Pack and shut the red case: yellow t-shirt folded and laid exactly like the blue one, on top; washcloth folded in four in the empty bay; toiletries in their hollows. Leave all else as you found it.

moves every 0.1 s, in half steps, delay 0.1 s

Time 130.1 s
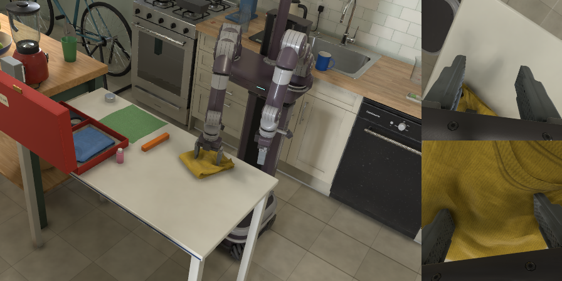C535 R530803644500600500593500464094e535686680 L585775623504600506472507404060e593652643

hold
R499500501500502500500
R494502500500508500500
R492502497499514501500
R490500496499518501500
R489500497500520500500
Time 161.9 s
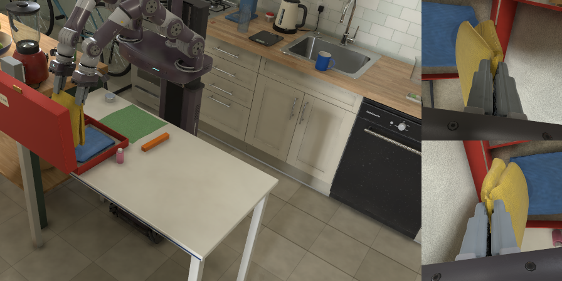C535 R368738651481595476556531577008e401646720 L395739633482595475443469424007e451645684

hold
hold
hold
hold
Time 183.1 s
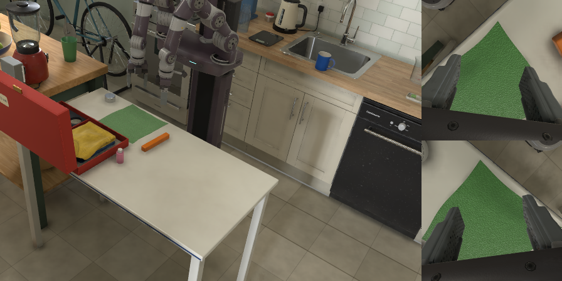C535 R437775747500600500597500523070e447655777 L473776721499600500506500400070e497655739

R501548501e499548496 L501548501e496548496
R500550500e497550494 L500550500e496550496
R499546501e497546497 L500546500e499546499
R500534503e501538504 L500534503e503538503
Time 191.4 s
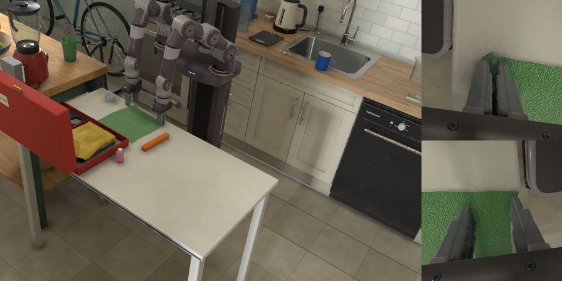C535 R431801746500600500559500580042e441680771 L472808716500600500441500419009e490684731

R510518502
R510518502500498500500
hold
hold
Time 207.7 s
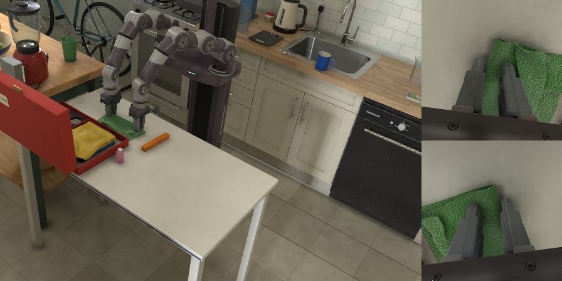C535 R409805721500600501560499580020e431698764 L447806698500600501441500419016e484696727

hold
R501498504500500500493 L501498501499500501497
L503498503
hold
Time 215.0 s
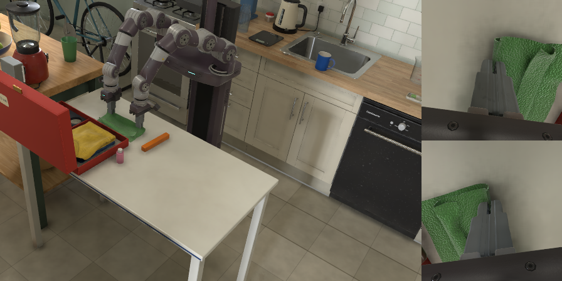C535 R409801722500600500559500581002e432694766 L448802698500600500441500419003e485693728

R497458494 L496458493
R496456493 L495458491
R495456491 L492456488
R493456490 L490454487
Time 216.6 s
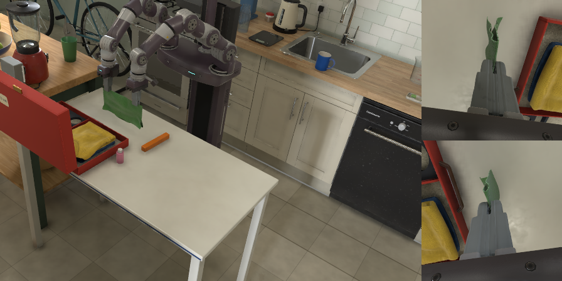C535 R406768718497600496559505581002e436677774 L443769692498600496441496420003e492677733

R501498501
hold
hold
hold
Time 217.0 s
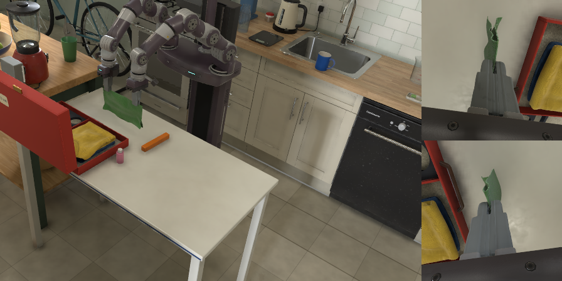C535 R406768718497600496559505581002e436677774 L443769692497600496441495420003e492677734

hold
hold
hold
hold
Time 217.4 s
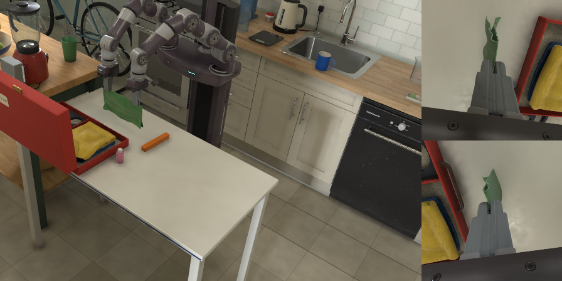C535 R406768718497600496559505581002e436677774 L443769692497600496441495420003e492677734

hold
hold
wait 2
R501508501 L501508501
R501520501 L501518501
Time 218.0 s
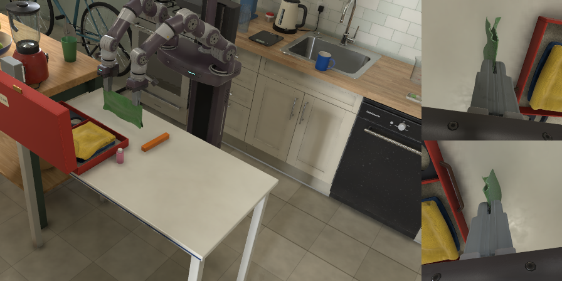C535 R406768718497600496559505581002e436677774 L443769692497600496441495420003e492677734

R501526501 L501524501
R500526500 L503526503
R500524503497500500500 L503526503
R503524506 L504524504
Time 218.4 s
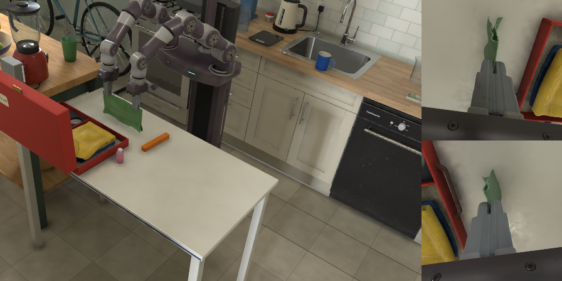C535 R406774717497600496559505581002e435680773 L443775692497600496441495420003e491679733

R507524510 L508524509
R511526514 L511526514
R515524519 L514524520
R518524522 L516524523
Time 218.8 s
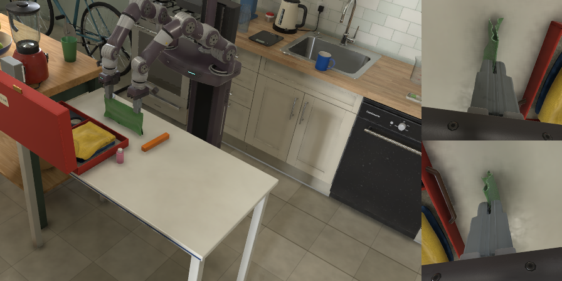C535 R407779719497600495559506581002e435681772 L445780694497600496441495420003e490680732

R516524523 L516524523
R516524523 L515526522
R516526523 L517526520
R515524522 L518524522
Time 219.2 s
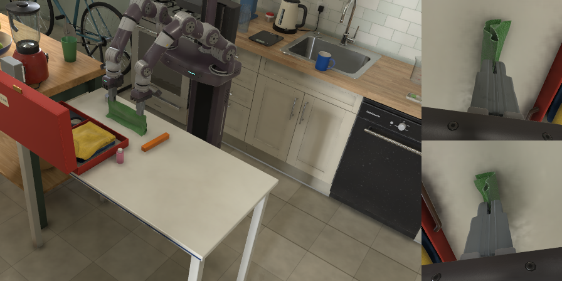C535 R411785724497600495559506581002e436681772 L448786699497600496441495420003e490680733

R515524522 L516524523501500501500
R516524523 L516524523
R519522523 L516524523
R519522523 L516522523
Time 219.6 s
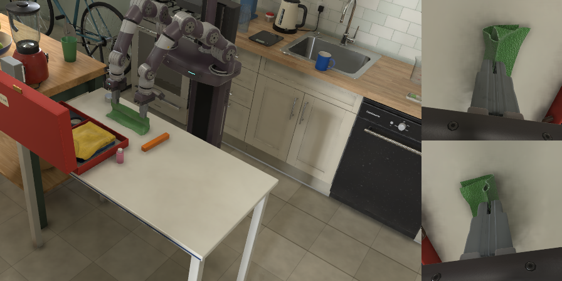C535 R414791728497600495559506581002e436681772 L452792703497600496441495419003e489681734

R516522523 L516522523
R515522522 L516524523
R515522522 L515522522
R515522522 L515520522
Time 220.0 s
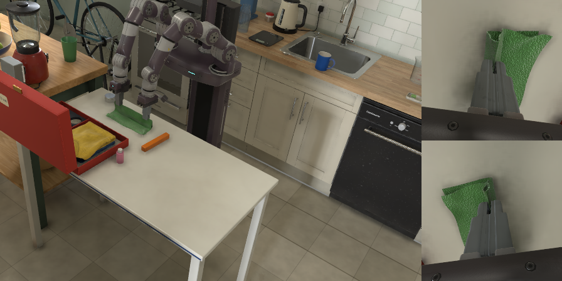C535 R417796733497600495559506581002e437682772 L455797708497600496441495420003e489681734

R517520520 L515520519
R515518519 L515518519
R515518519e499504490 L514518517e499504501
R512516519 L512516519
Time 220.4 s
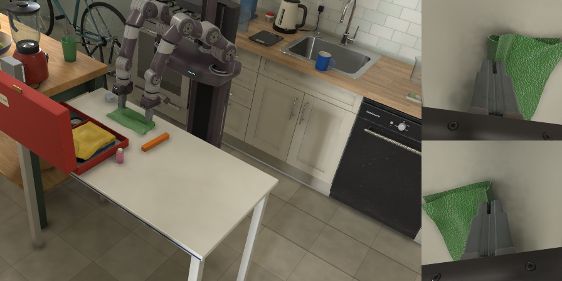C535 R420801737497600495559506581002e437683771 L458802712497600496441495420003e488683735

R511516517 L511516517
R511514514 L511514514
R508506509 L508508509
R504500504
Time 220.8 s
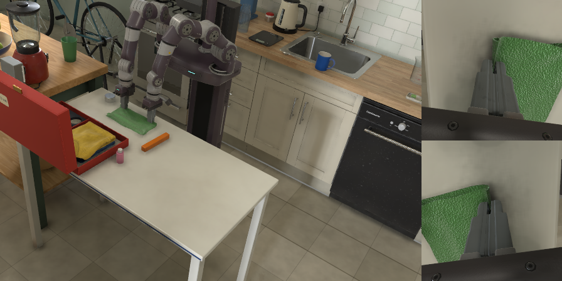C535 R422804740497600495559506581002e437684770 L460805715497600496441495419003e487684735

hold
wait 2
R504490507501502501526 L504490507500498500526
R507482513503504500537 L508482512499496499537
R508472512501510499500 L511470509500490500500
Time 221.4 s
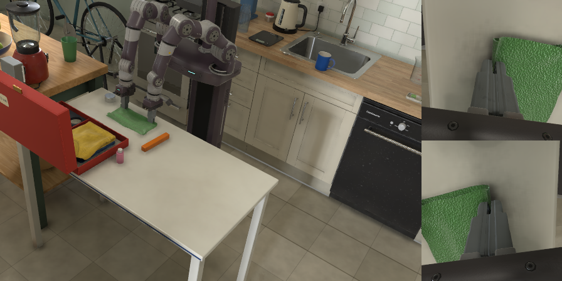C535 R423804740497600496559505580010e437683770 L460805715497600496441495419007e487684736

R505464509503516497510 L511464503503484500512
R503462503503520497500 L511462497504480499500
R503462500501524499509 L511464495503476497509
R501464501501528499500 L514464492503472497500
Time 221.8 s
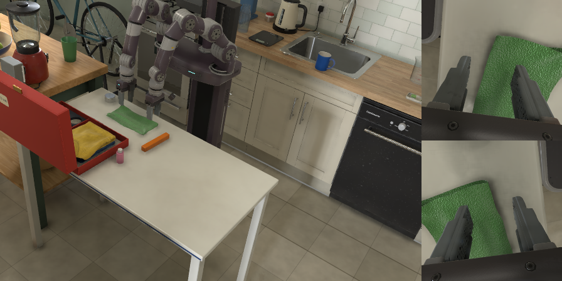C535 R424797742498600497568503574049e439678773 L462798716498600497450496413049e490678737

R501464501503530497507 L519464491503470500507
R503464500503534497500 L523466486503466500500
R501466499501536499504 L523466484501464499504
R501470499501536499500 L524470482501462499500
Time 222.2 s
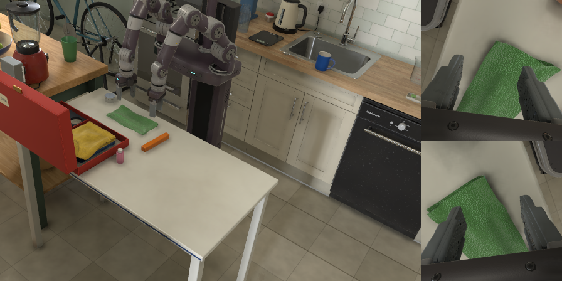C535 R424789742499600499582501557065e440673776 L466791714499600499471498404065e495673737

R500474497501536499500 L524474482501462499500
R500476497501536499500 L526478484501464499500
R501480499500534500500 L523480484500468500500
R501488499500520500500 L516488490500480500500
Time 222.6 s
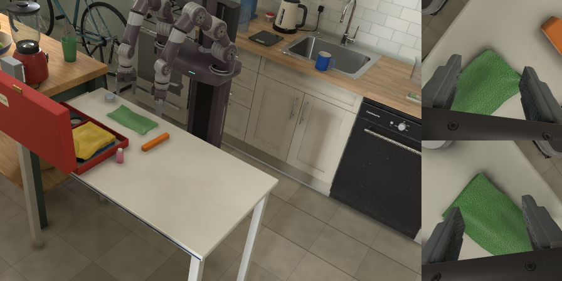C535 R424784741500600500595500533069e441670779 L471785710500600500498500400069e500669737

hold
hold
R500498503500500500500
hold
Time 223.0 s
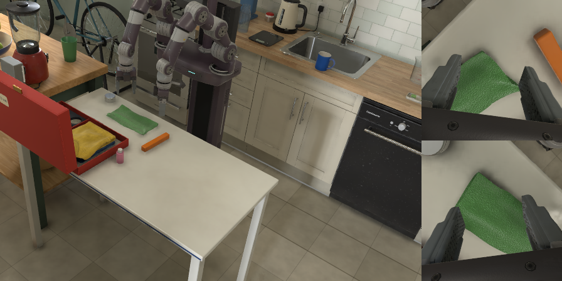C535 R424783741500600500597500524069e442670779 L473784708500600500507500400069e502668736

R501498501 B500500499
B499501490
B498502473
B497503456
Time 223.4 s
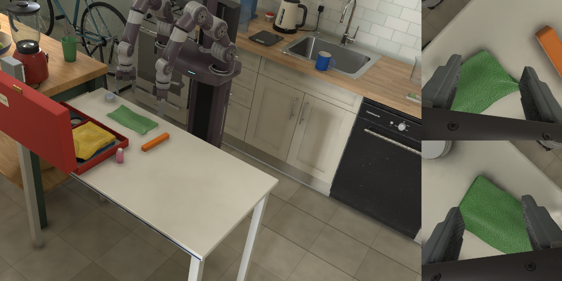C535 R423783743500600500598500522069e441670780 L471784709500600500505500400069e501668736

B496503444
B495503438
B495503441
B496503451
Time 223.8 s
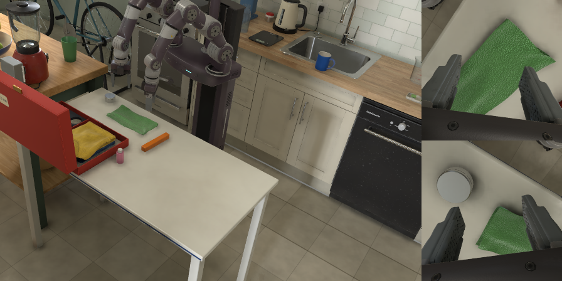C535 R414783759500600500600500505069e439670792 L456784718500600500488500401069e491668740

B498502467
B499501485
hold
hold
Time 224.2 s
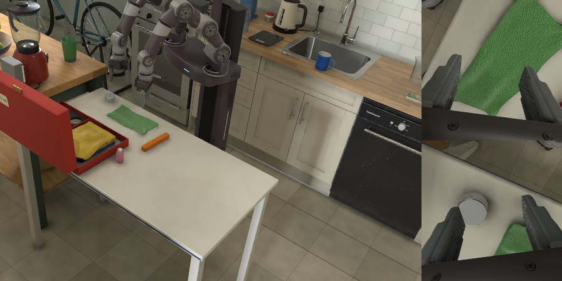C535 R411783768500600500600500497069e438670800 L450784723500600500480500402069e485669743

hold
hold
R506498497500504500500 L504496490500510500500
R509496492500508500500 L506494480500520500500
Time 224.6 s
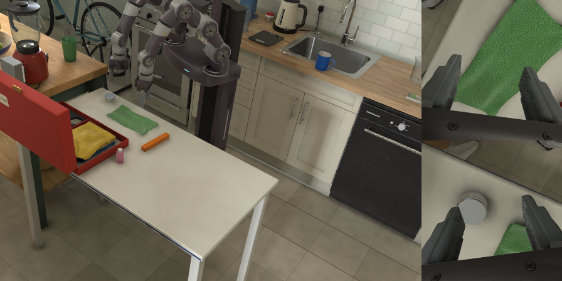C535 R411782767500600500600500497069e438670800 L450784723500600500479500402069e485668743

R512494489499510501500 L506492475500524500500
R513494488499510501500 L506492475500526500500
R514496489499510501500 L506494475500528500500
R513496488499512501500 L506494475499528499500
